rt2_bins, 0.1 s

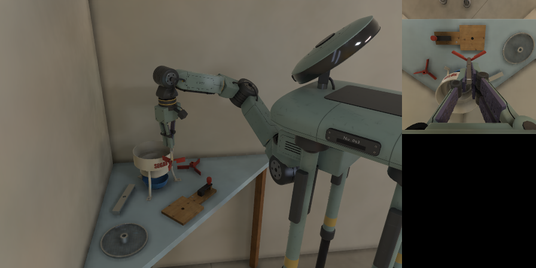R 598 231 280, -1 0 -100, -11 99 0, 7. Base. Camera -229 868 800, 65 -63 -43, -70 -72 -1

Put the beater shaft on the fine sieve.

0 145 125 132 128 128 128 252 128 128 128
